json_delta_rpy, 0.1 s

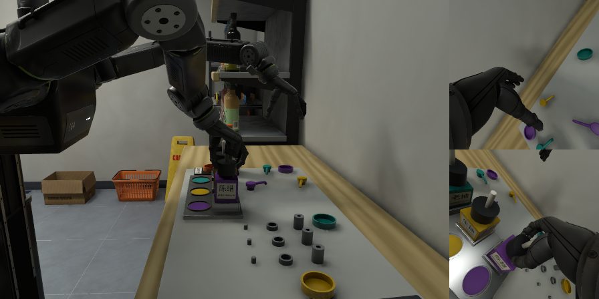R 469 -30 995, -1 0 -100, 99 17 -1, 41, tips 13 12 104, 20 66 105, 6 66 105, -9 35 47, -18 35 43. L 661 130 1092, 1 0 -100, -92 40 -1, 81, tips 13 10 103, 18 -89 104, 3 -90 105, -11 -90 102, -24 -88 86. Base. Camera 379 -780 1217, 11 96 -24, 99 -11 0

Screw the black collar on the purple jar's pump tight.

{"right": {"rotation": {"roll": 0.0, "pitch": 0.1, "yaw": -12.6}, "grip": 0.32}}
